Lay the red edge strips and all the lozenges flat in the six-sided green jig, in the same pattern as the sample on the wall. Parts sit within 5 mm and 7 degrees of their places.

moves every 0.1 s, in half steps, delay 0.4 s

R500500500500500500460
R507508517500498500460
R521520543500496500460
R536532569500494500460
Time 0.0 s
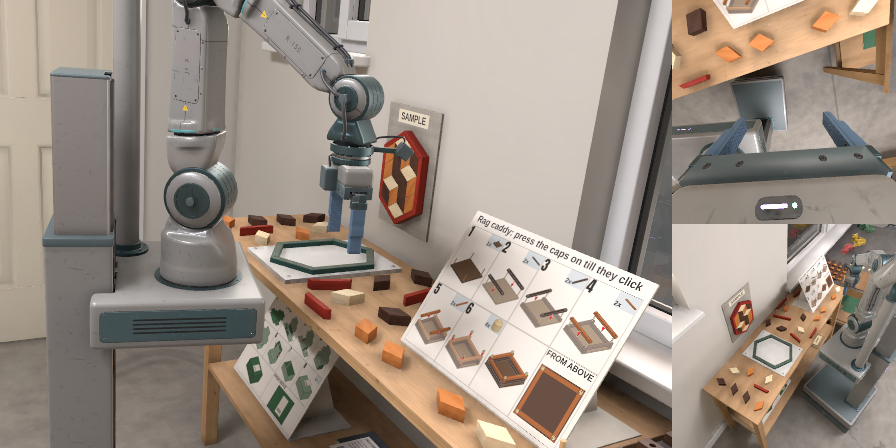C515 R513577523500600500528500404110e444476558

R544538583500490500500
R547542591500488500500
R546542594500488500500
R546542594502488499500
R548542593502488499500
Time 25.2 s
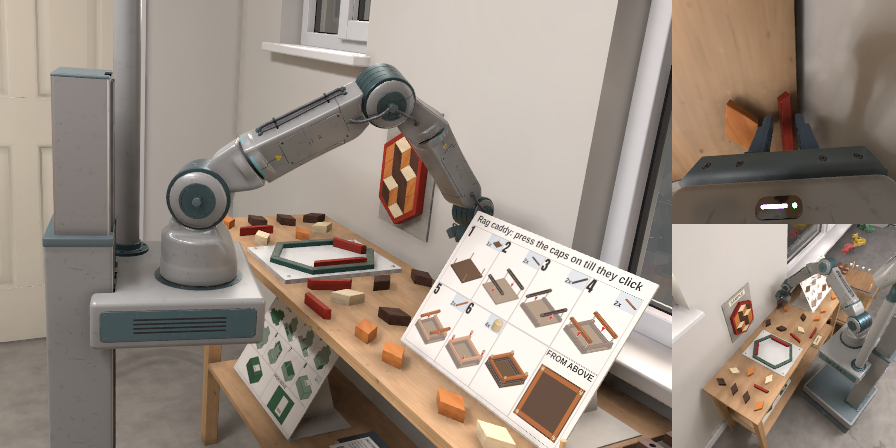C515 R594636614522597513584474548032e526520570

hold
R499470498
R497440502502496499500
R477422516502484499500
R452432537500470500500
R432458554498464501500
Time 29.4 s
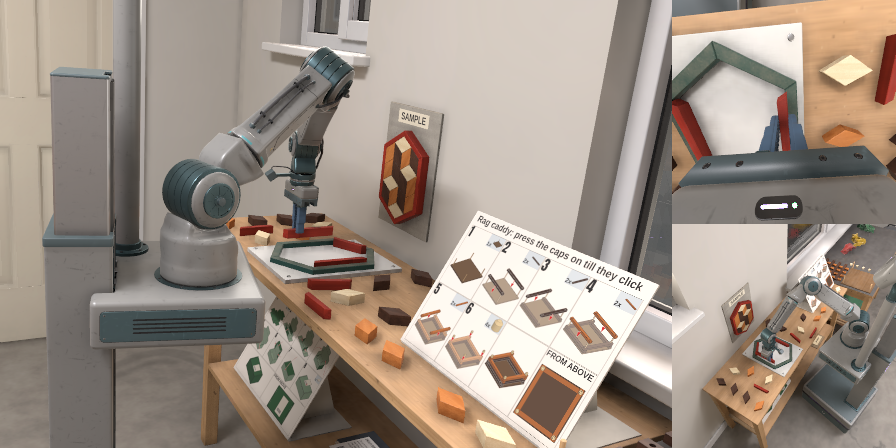C515 R485625693500600501452500587013e498517620

R502506499
R504506500
R504506500
R502508499
R500510500
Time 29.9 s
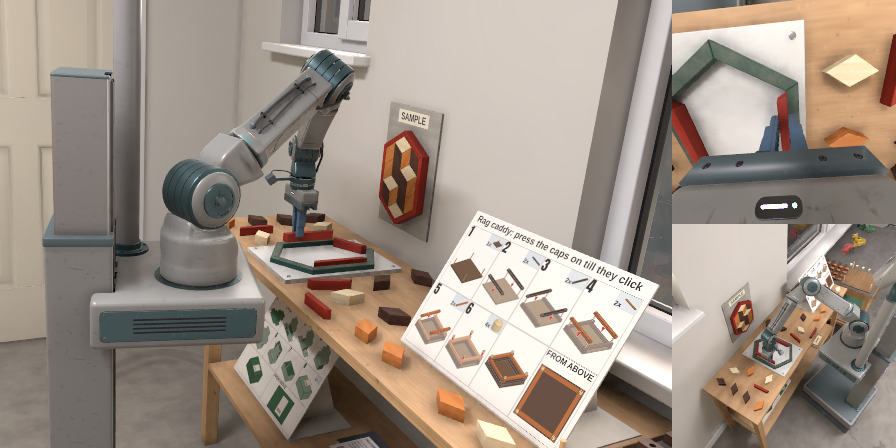C515 R486628693500600500451500587013e499518621

R500510500
R500508500
R500506500
R500508500
R501510502
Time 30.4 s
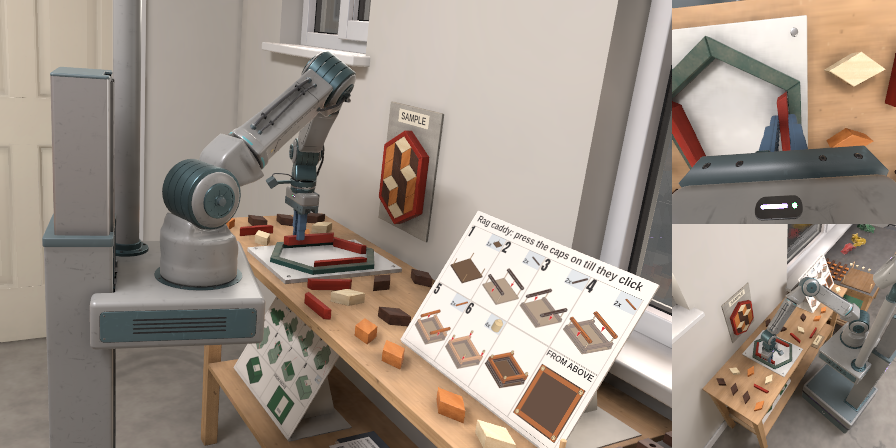C515 R486630692500600500452500587013e499519621

R500510500500500500510
R500506500500500500507
hold
hold
hold
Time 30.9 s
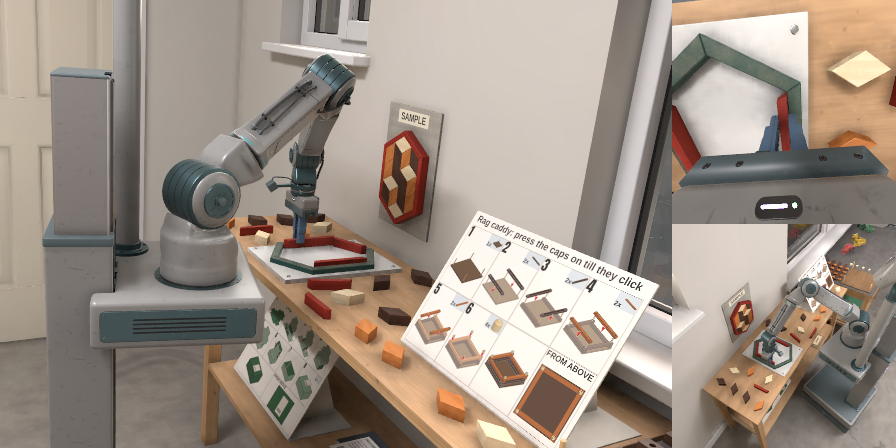C515 R486632693500600500451500587013e500520622

hold
R500478500
R495456503500500500512
R477452520500498500500
R455466543
R441484561498498501500
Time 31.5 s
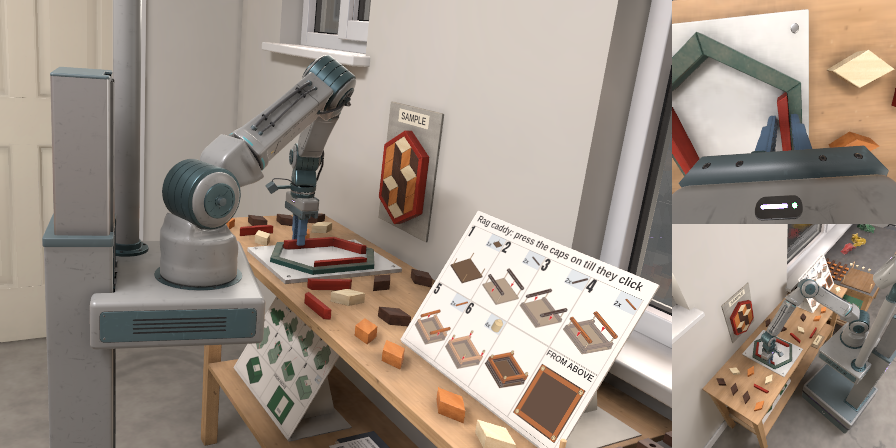C515 R486633693500600500451500587020e500521623

R435494566500496500500
R431500568500496500500
R428500570
R428500570500498500500
R431500568500496500500
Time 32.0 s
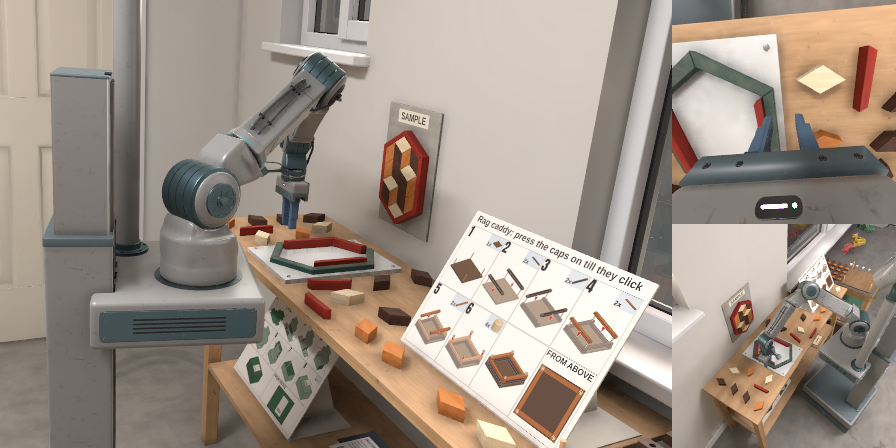C515 R477624702500600500450500587032e495520626

R439510562
R448520554
R468530533503498501500
R486532515
R499522503
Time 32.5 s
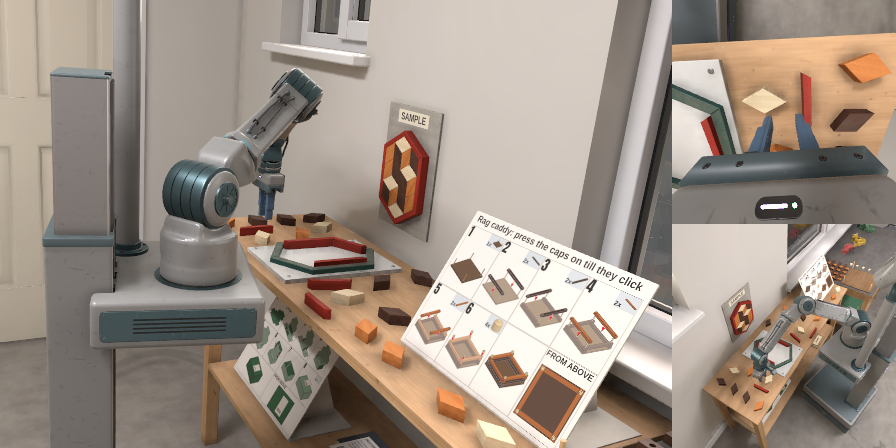C515 R459624720500600499447500585032e482530640

R500508500500500500500
hold
hold
R500502500
R503504501500498500500
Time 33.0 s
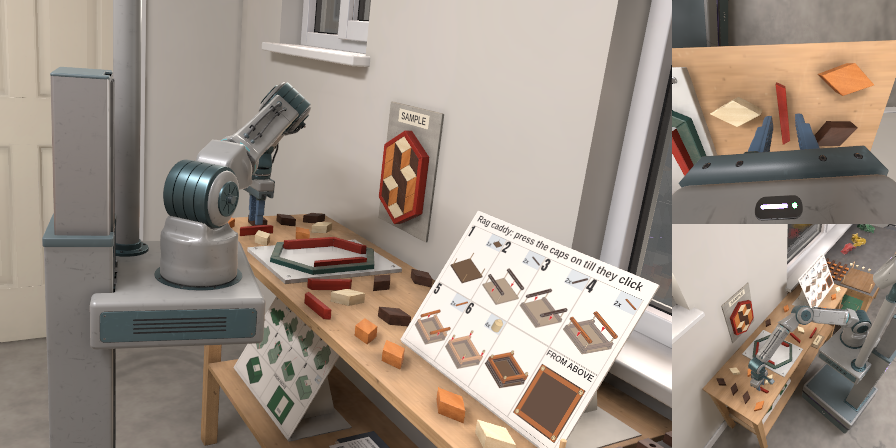C515 R453631726500600500447499585032e476539647

R504508502
R504510502
R500510500
R500510500
R500510500
R500510500
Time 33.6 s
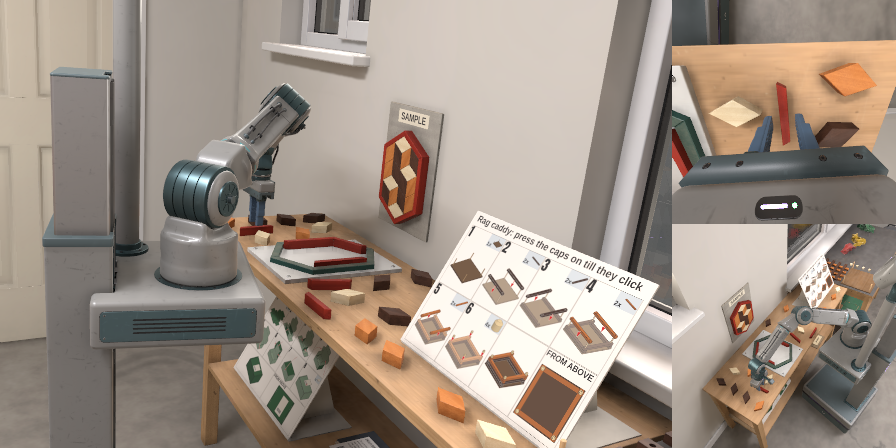C515 R453632726500600500446500584032e476540647

R500510500
hold
hold
hold
R502500499500500500475
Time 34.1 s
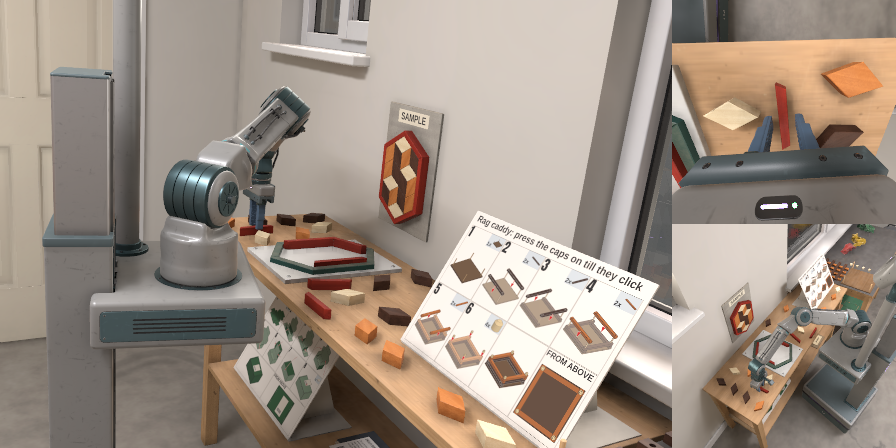C515 R453635726500600500446500584032e476541647

hold
hold
R499500498
hold
hold
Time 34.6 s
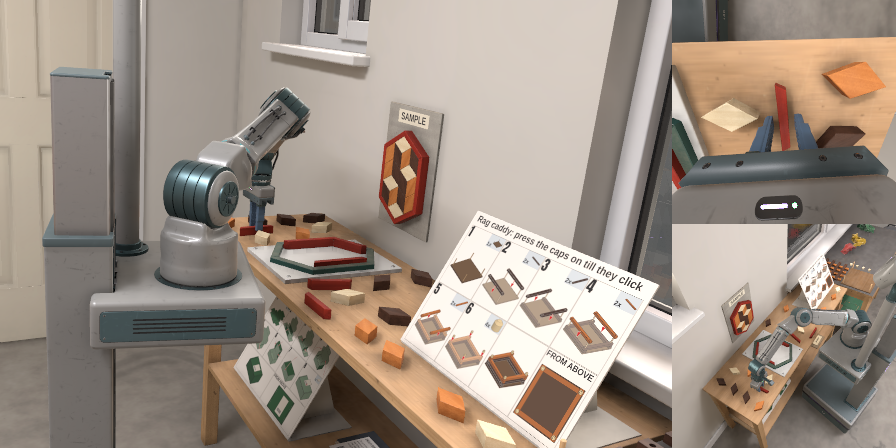C515 R453635726500600500446500584014e476542648

R500500500
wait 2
R500470500
R502440496500504500500
R510426478500516500500
R520436456500530500500
R531460435500536500500
R539484421500536500500
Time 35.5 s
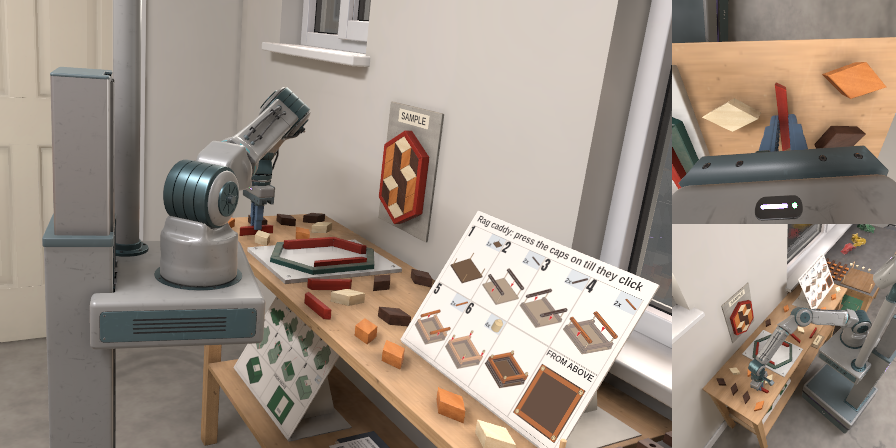C515 R453634726500600500446500584013e476541647

R543498415498536501500
R543500415498538501500
R543498415498538501500
R544500414497538499500
R543500415497536499500
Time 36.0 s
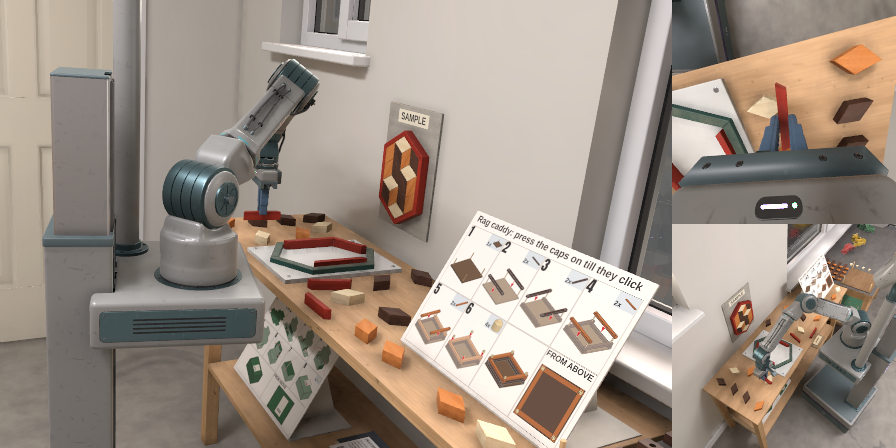C515 R459621714500600501467499595013e481524637

R543500415500536500500
R543500415500536500500
R543498415498538501500
R543500415498538501500
R543500415500536500500
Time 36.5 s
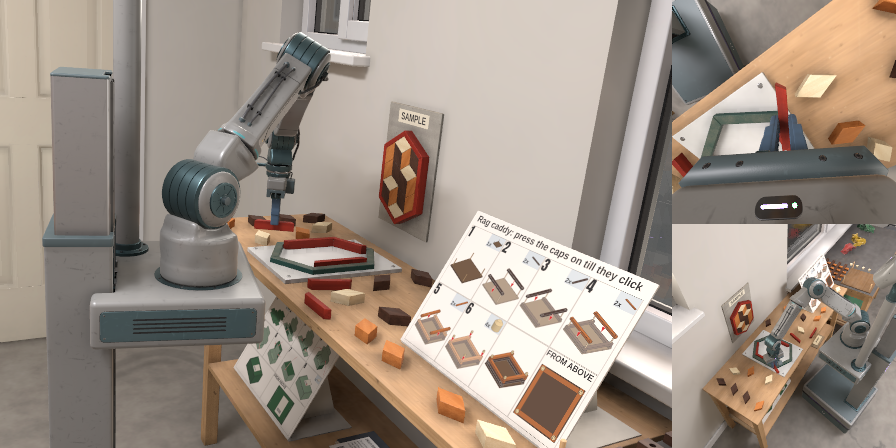C515 R471621692500600500501500600013e486509623

R542502417500534500500
R539506424498534501500
R529516443498526501500
R517524467499516498500
R505520485
